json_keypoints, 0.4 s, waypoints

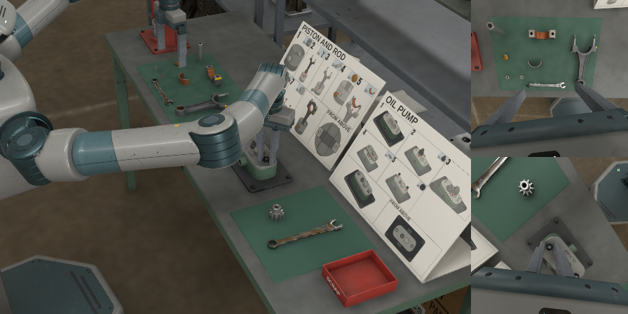R 665 -337 877, 0 0 -100, -55 83 0, 24. L 660 196 953, 0 0 -100, 0 -100 0, 128. Base. Camera -193 -1442 1958, 45 65 -61, 84 -55 2
{"right": {"points": [665.6, -336.9, 996.6, 677.6, -355.3, 876.5, 653.1, -318.4, 876.6]}, "left": {"points": [659.9, 195.7, 1073.0, 659.7, 121.9, 952.8, 659.5, 269.9, 953.1]}, "base": [0.0, 0.0, 0.000]}

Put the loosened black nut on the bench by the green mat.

{"right": {"points": [665.7, -335.8, 997.2, 656.3, -356.1, 877.3, 675.0, -316.0, 877.2]}, "left": {"points": [660.0, 195.5, 1073.5, 659.7, 121.9, 953.3, 659.5, 269.9, 953.7]}, "base": [-0.1, 0.0, 0.000]}
